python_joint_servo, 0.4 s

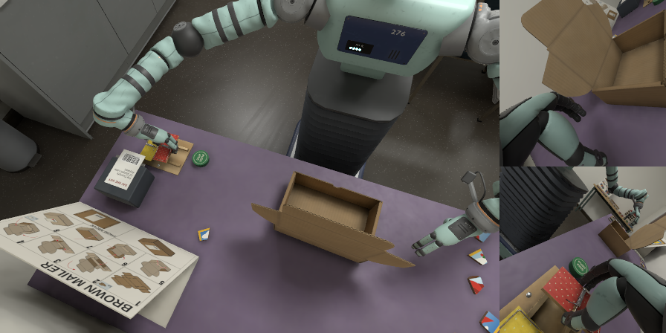R joints 44 69 -23 51 150 -124 -63, 470 -506 59, 0 0 -100, -3 100 0, 41, tips 13 11 104, 17 65 105, 3 65 105. L joints 38 58 -15 112 91 -84 27, 524 238 129, 7 -5 -100, -79 60 -8, 59, tips 12 -3 104, 18 -75 105, 4 -75 105. Torso joints 212. Base. Camera 768 -76 850, -36 -19 -91, -34 94 -6
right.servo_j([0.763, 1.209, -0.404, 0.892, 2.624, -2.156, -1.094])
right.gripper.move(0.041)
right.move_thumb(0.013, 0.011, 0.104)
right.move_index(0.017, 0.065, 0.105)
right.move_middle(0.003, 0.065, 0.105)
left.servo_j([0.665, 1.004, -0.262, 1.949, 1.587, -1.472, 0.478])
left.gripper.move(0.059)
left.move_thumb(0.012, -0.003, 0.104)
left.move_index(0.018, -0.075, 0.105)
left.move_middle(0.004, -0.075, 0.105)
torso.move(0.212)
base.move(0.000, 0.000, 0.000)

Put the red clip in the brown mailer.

right.servo_j([0.765, 1.301, -0.400, 1.122, 2.700, -2.117, -0.906])
right.gripper.move(0.026)
right.move_thumb(0.014, 0.026, 0.102)
right.move_index(0.017, 0.055, 0.104)
right.move_middle(0.004, 0.060, 0.104)
left.servo_j([0.666, 1.003, -0.262, 1.948, 1.587, -1.472, 0.478])
left.move_thumb(0.012, -0.004, 0.104)
left.move_index(0.018, -0.074, 0.105)
left.move_middle(0.004, -0.074, 0.105)
